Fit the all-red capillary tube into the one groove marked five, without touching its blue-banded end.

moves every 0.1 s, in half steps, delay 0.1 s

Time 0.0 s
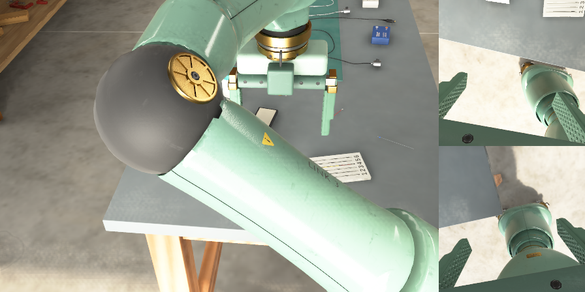C539 R606610384500600500599500484110e675562363 L514608389500600501599500485110e486549322

hold
L499500498
L491500501502500499500
L477502506505498497500
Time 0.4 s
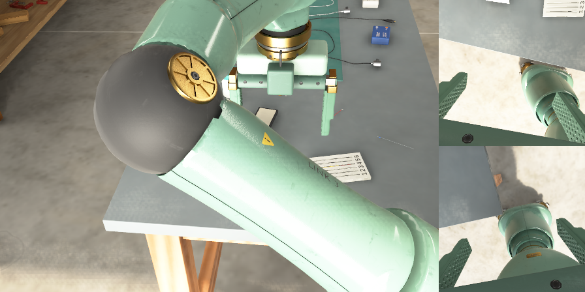C539 R606610384500600500599500484110e675562363 L514608389500600500599500485110e486550322

R501498497 L464506507510496493500
L453514509512496492500e456554481
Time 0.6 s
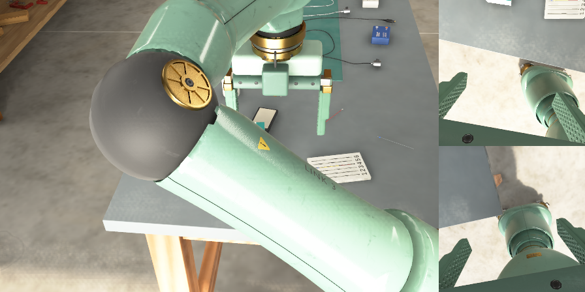C539 R606610384500600500599500484110e675562363 L512608389501600502599499485110e484551321

L448522515513498491500e451570484
L445532522515498490500e450582490
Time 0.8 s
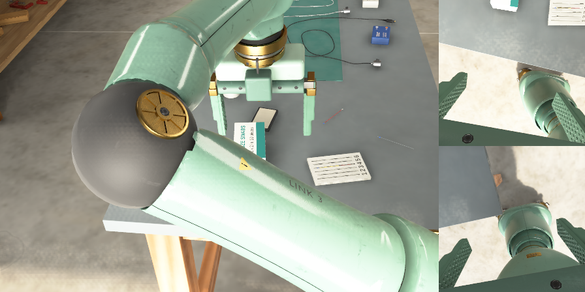C539 R606610384500600500599500484110e676562363 L507609390505600507599496487110e479557319

L449544529515500490500e451594499
L461554538515506490500e457602514
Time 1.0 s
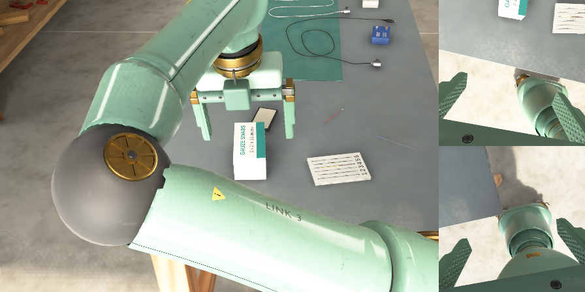C539 R606610384500600500599500484110e676562363 L501613393509599512599493487110e474566317

L478562550516510492500e466610532
R500500500 L499562563516514494500e478608550
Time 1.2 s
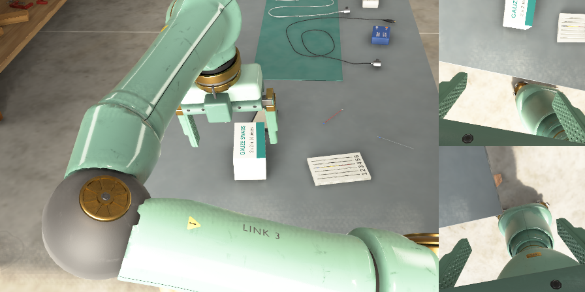C539 R606610383500600500599500484110e676562363 L496619397513597518598489485110e469577319

L524560575514520500500e491602569
L545550583515524504500
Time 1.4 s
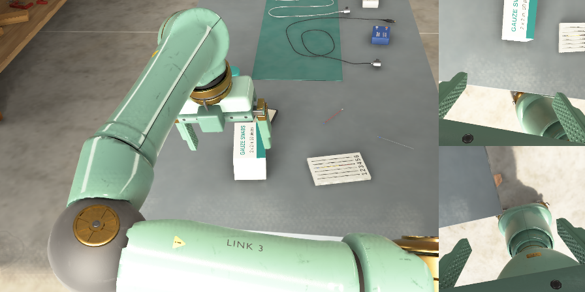C539 R606610384500600500599500484110e676562363 L495626403517596523597488479110e466589324

L564536589517528508500e517574594
L576520593519530514500e532550602
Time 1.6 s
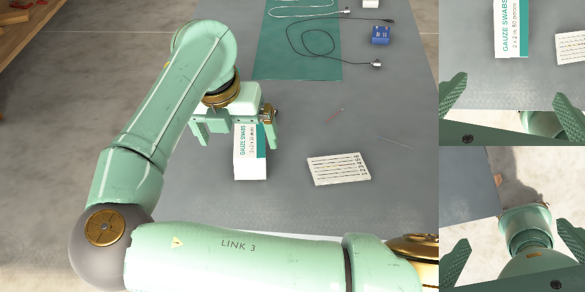C539 R606610384500600500599500484110e675562363 L500631413518595526595490469110e467599333

L587498591522530519500e542526602
L590484584523530523500e548512593
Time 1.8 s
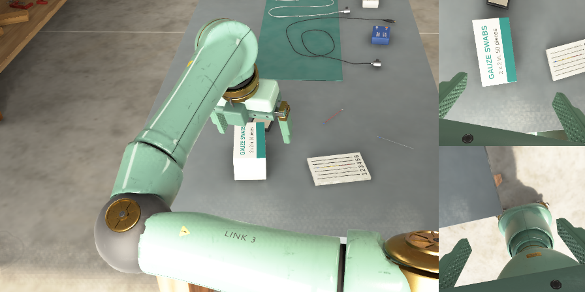C539 R606610384500600500599500484110e675562363 L508634423517594530591496458110e470605344

L586472572523528523500e548496583
L580464562523524523500e548484572
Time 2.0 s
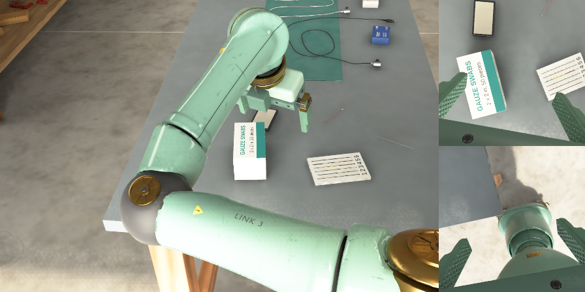C539 R606610384500600500599500484110e675562363 L517633432513593535585508448110e475607355

L569464550522520522500e543480558
L554464538518514519500e536478543
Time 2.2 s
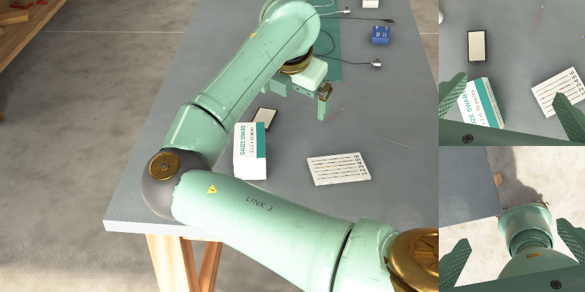C539 R606610384500600500599500484110e675562363 L526629439508591541579519442110e480605363

L538470525514510514500e527484530
L523480513508506509500e516490516
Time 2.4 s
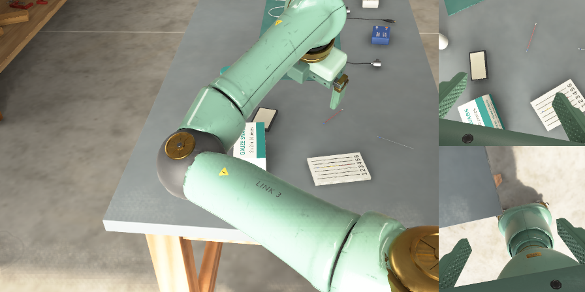C539 R606610384500600500599500484110e675562363 L532626444504588547574529439110e485603368

L509492503
L503498501
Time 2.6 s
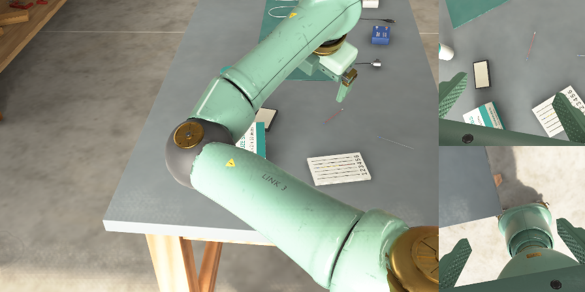C539 R606610384500600500599500484110e675562363 L535623446502587549571534438110e487601370

hold
hold
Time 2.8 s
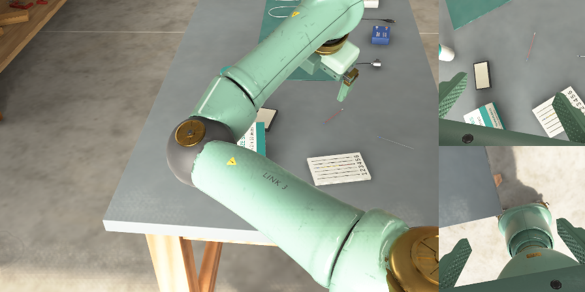C539 R606610384500600500599500484110e675562363 L535623446502587550571534438110e487601371

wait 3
L501496497
hold
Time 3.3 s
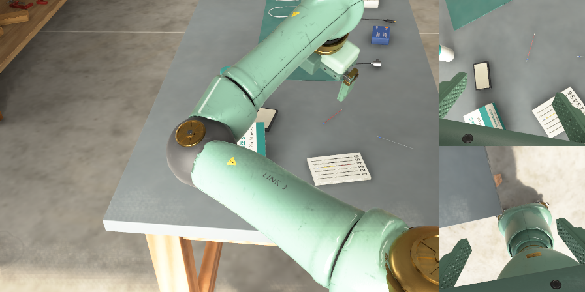C539 R606610384500600500599500484110e675562363 L535623446502587550571534438110e487601371

L499498498
hold
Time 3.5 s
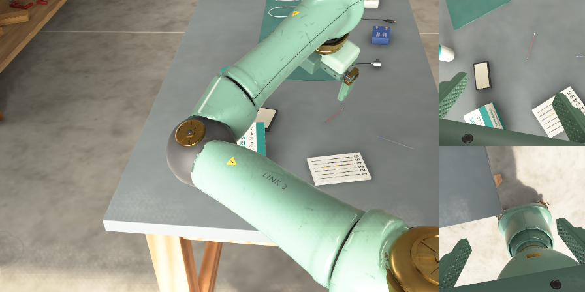C539 R606610384500600500599500484110e675562363 L535623446502587550571534438110e487601371

hold
R500502500 L502502499
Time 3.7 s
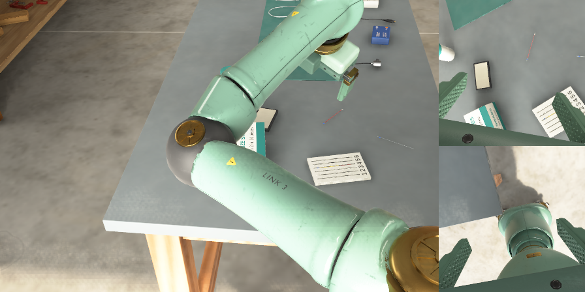C539 R606610384500600500599500484110e675562363 L535623446502587550571534438110e487601370

R500514500e501508502 L502516499e498520504
R501532502e502522506 L501534502e498542508
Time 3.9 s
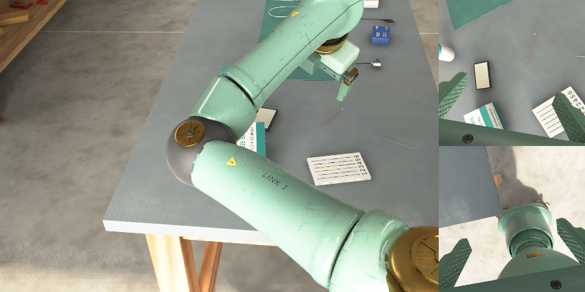C539 R606610384500600500599500484110e675562363 L535623446502587550571534438110e487601370

R501546504498500501500e503534512 L499548503e497552509
R501550502e504538514 L499552503e496552508
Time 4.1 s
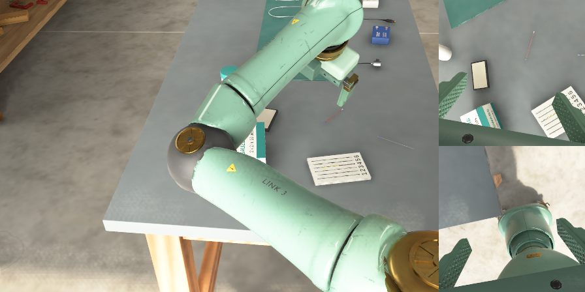C539 R606614384500600500599500484110e676564364 L535627446502587550571534438110e487606371

R501544497500500500500e504538514 L499544498e494548509
R501540497e503538515 L499540498e494546509
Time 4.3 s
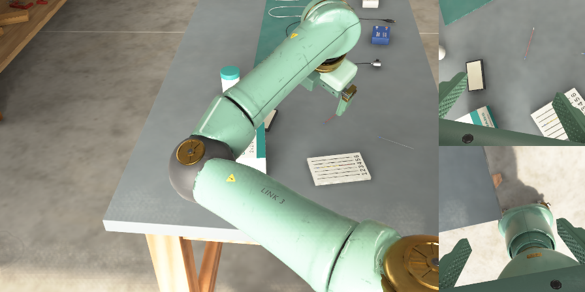C539 R606620384500600499599500484110e676569366 L535633446502587549571534438110e486612372

R499540498e503538515 L501538497e494546509
R501532497e503534512 L501530497e494542509
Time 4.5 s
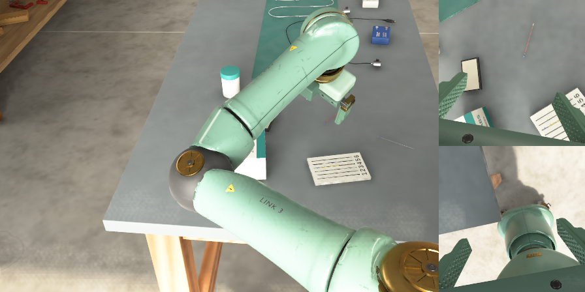C539 R606624384500600499599500484110e677573367 L535638446502587550571534438110e485617373

R500516493502500499500e502522506 L499514496e496530508
L499498496e498514504
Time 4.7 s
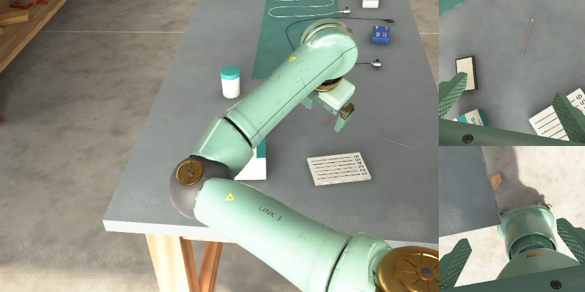C539 R606628384500600499599500484110e677577369 L535642446502587550571534438110e484621374

hold
hold
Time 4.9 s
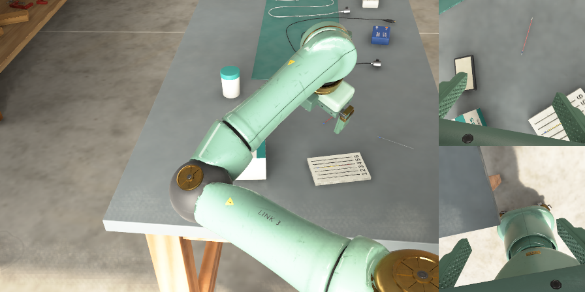C539 R606629384500600500599500484110e677578369 L535642446502587550571534438110e484623375

hold
hold
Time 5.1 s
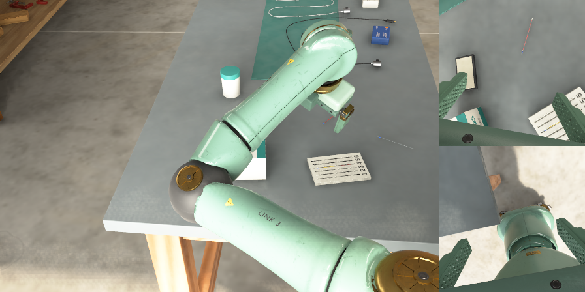C539 R606628383500600500599500484110e677578369 L535641445502587550571534438110e484623375

L512506514491500501500
L524512532479500502460
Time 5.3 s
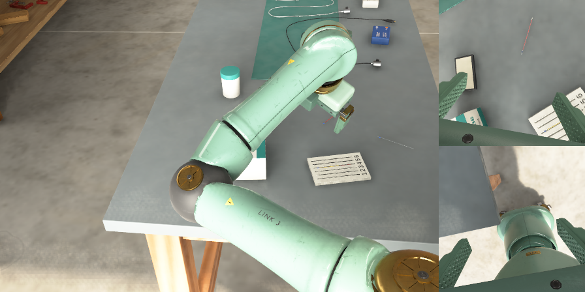C539 R606629384500600500599500485110e677578369 L535642446502587550571534438110e484623375

L537524552468500502460
L544530562461500502460
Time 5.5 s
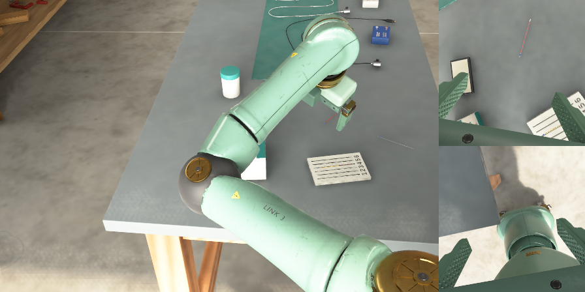C539 R606629383500600500599500485110e677578369 L537643449502590543571529436093e489623380

L547534563458500502460
L543536558461500502471
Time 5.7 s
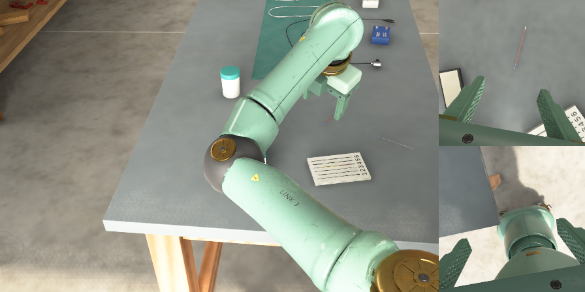C539 R606629384500600500599499485110e677578369 L542647456502596529571519432053e499621388

L534538544469500504500
L523536531476500504500
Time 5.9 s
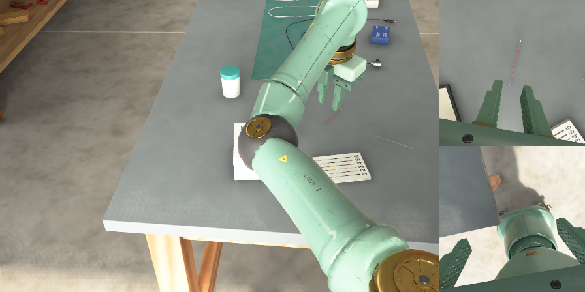C539 R606629384500600500599499485110e677578369 L547651463501599513570508429024e513619396

L513524516485500503500
hold
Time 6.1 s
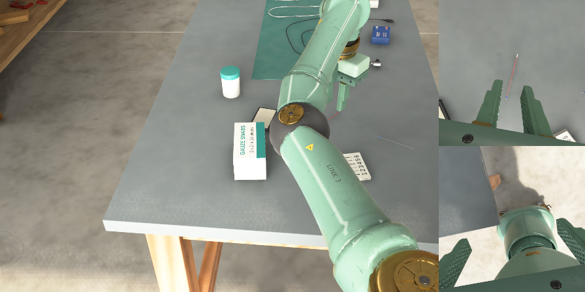C539 R606629384500600500599500485110e677578369 L549655466500600502570501429024e524618400

hold
R499498498 L497498499502500499484
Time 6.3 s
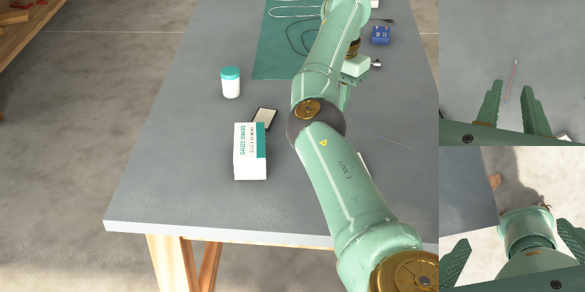C539 R606629384500600500599500485110e677578369 L550656467500600499570500429024e528618401

L499502498
L499508498
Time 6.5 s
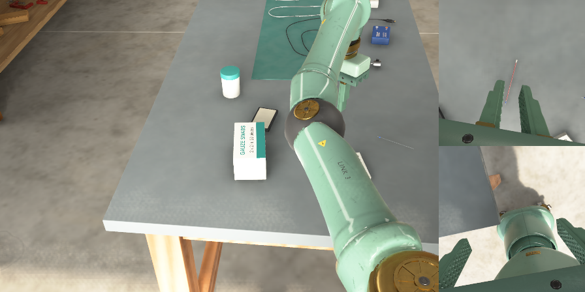C539 R606629384500600500599500485110e677578369 L550656467500600500570500429007e528618401

L499510498
L497508499
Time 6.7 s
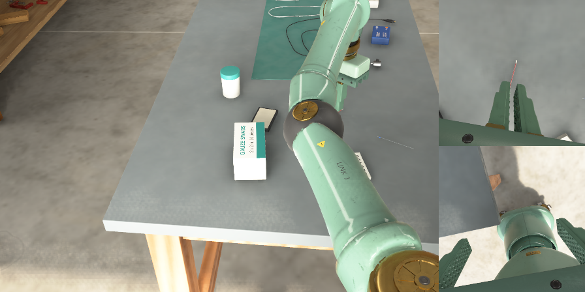C539 R606629384500600500599500484110e677578369 L550657467500600500570500429007e527619400

L497508499
L499508498
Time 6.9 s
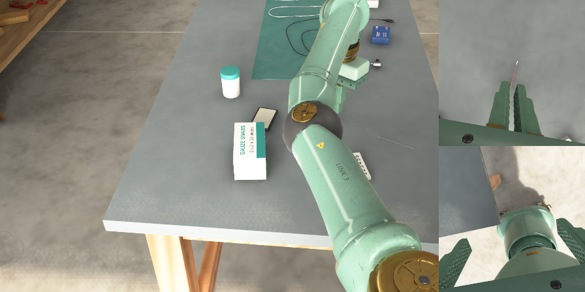C539 R606629384500600500599500485110e677578369 L550658467500600500570500429007e527619400

L501510497
L499510498
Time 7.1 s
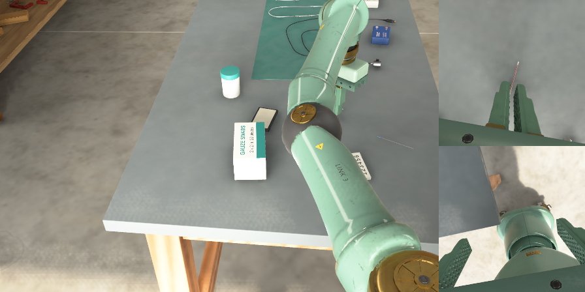C539 R606629384500600500599500485110e677578369 L550659467500600500570500429007e527620400

L499508498
L499508498
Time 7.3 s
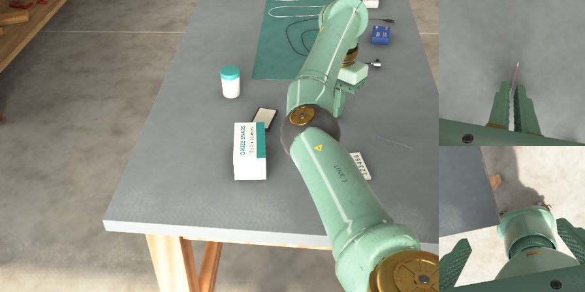C539 R606629384500600500599500485110e677578369 L550661467500600500570500429007e526621400

L501506497
L501504497
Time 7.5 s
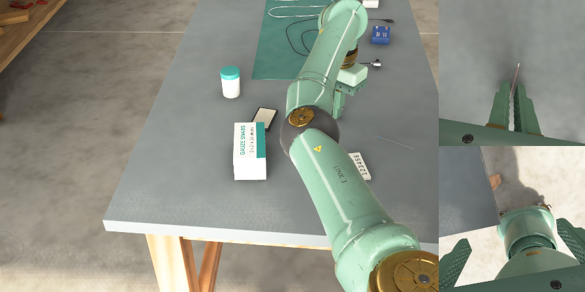C539 R606629384500600500599500485110e677578369 L549662467500600500570500429007e526621400

L500502500
L499498498
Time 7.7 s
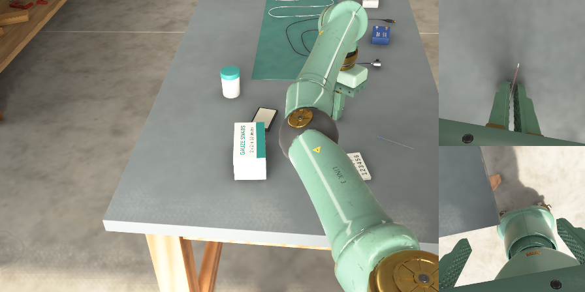C539 R606629384500600500599500485110e677578369 L549662467500600500570500429007e526622400

hold
L500498500
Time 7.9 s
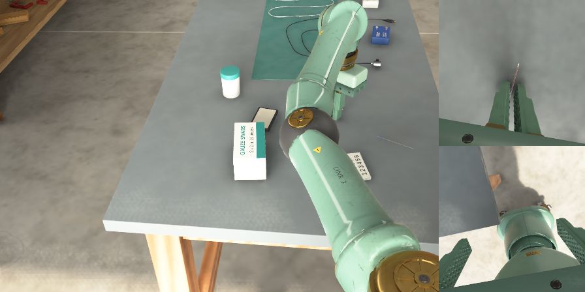C539 R606629384500600500599500485110e677578369 L549662467500600500570500429007e526622400

hold
hold
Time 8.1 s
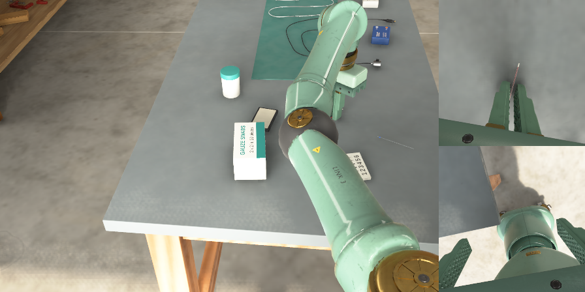C539 R606629384500600500599500485110e677578369 L549662467500600500570500429007e526622400

hold
hold
L501500497500500500497
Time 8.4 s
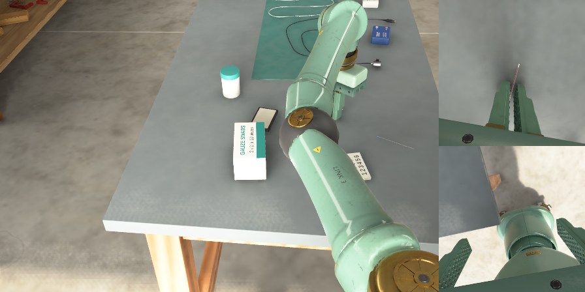C539 R606629384500600500599500485110e677578369 L549662467500600500570500429007e526622400

hold
hold
